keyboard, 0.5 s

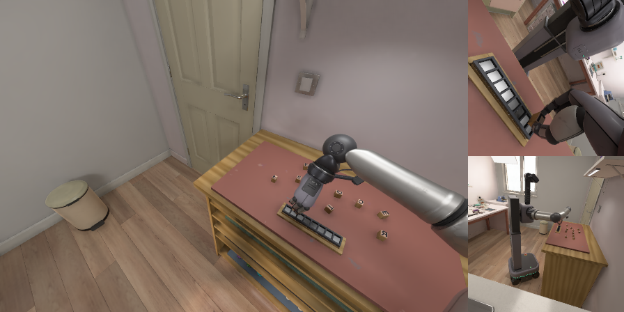R 189 427 274, -7 97 25, -62 16 -77, 7, tips 13 25 104, 14 52 105, 5 38 53, -8 36 47. Base. Head 0 40. Camera 1363, 0 64 76, 100 0 0

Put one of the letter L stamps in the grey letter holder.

> f16 w2 x7 thumb 0 5 -2 index 1 -5 -3
